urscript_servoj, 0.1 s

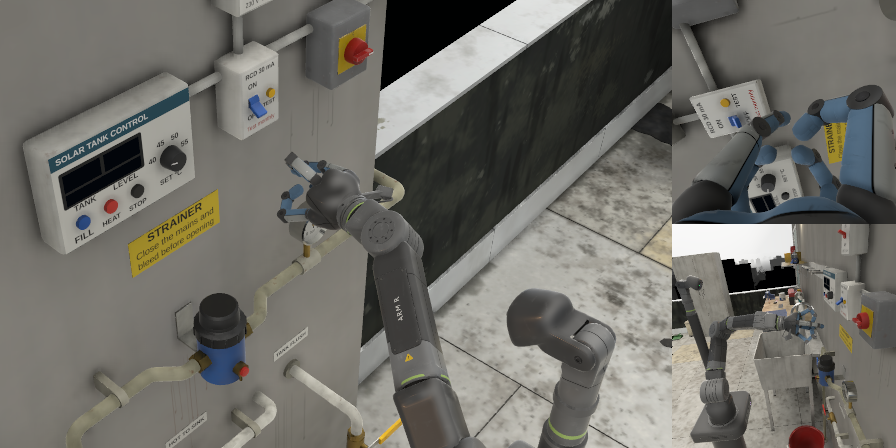R joints 87 -48 50 111 -88 -33 2, 560 -42 1323, 97 -23 -12, 13 84 -53, 7, tips 0 0 147, 23 0 108, 0 23 108, -23 0 108. Camera -308 902 2304, 49 -59 -65, -75 -66 3
servoj([1.5157, -0.8343, 0.8670, 1.9440, -1.5333, -0.5717, 0.0342])
rq_move(242)
set_thumb([0.000, 0.000, 0.147])
set_index([0.023, 0.000, 0.108])
set_middle([0.000, 0.023, 0.108])
set_ring([-0.023, 0.000, 0.108])

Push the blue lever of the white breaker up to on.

servoj([1.5553, -0.8522, 0.9245, 1.9775, -1.0266, -0.5197, -0.4256])
rq_move(243)
set_thumb([0.000, -0.001, 0.147])
set_ring([-0.023, 0.000, 0.109])
